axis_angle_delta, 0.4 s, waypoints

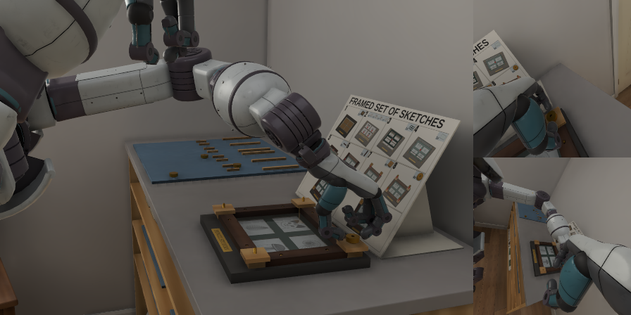R 342 -444 384, 0 0 -100, 71 71 0, 16, tips 24 32 133, 26 84 135, 8 55 93. L 715 -364 49, 0 -2 -100, -98 22 -1, 17, tips 24 -32 133, 26 -84 135, 9 -55 93. Base. Camera 167 -1109 427, 38 90 -24, 92 -39 0

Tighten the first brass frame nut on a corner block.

right position: 0.0 0.0 0.0; gripper: 1.6; thumb: 0.0 0.0 0.0; middle: 0.0 0.0 0.0
left position: -0.4 0.0 -0.4; rotation: 0.03 -0.01 1.00 38.7; gripper: 0.6; thumb: 0.0 -0.9 0.0; index: 0.0 0.9 0.0; middle: 0.0 0.0 0.0
base: 0.0 0.0 0.0
